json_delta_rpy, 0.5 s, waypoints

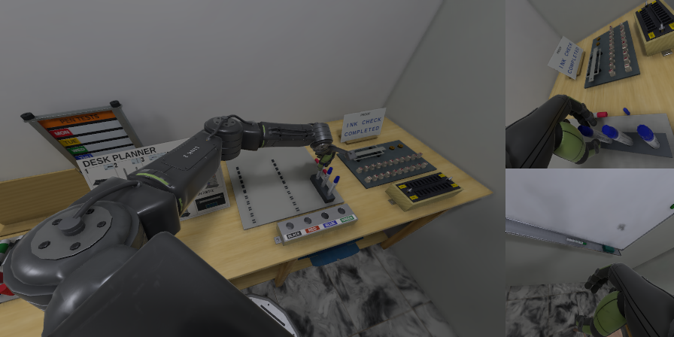R 458 -658 414, -1 -1 -100, 23 -97 1, 46, tips 15 16 124, 24 77 126, 7 77 126, -10 40 66, -22 39 60. L 664 92 117, -1 0 -100, -99 17 1, 21, tips 15 -29 124, 24 -65 126, 6 -65 125, -10 -40 66, -22 -39 60. Base. Head 34 48. Camera 90 42 655, 55 38 -74, 56 -83 0

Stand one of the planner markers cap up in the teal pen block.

{"right": {"position": {"x": 0.1, "y": 0.0, "z": -0.1}, "rotation": {"roll": -0.1, "pitch": -0.1, "yaw": 0.0}, "thumb": {"thumb_x": 0.2, "thumb_y": 0.3, "thumb_z": 0.0}, "middle": {"middle_x": -0.2, "middle_y": -0.3, "middle_z": 0.1}, "little": {"little_x": 0.2, "little_y": 0.0, "little_z": 0.1}}, "left": {"position": {"x": 0.1, "y": 0.0, "z": 0.1}, "grip": 0.05, "thumb": {"thumb_x": 0.1, "thumb_y": -4.8, "thumb_z": 0.1}, "index": {"index_x": 0.1, "index_y": 11.3, "index_z": 0.2}, "middle": {"middle_x": 0.0, "middle_y": 9.5, "middle_z": 0.1}, "ring": {"ring_x": 0.0, "ring_y": 0.0, "ring_z": 0.1}, "little": {"little_x": 0.2, "little_y": -0.3, "little_z": -0.5}}}
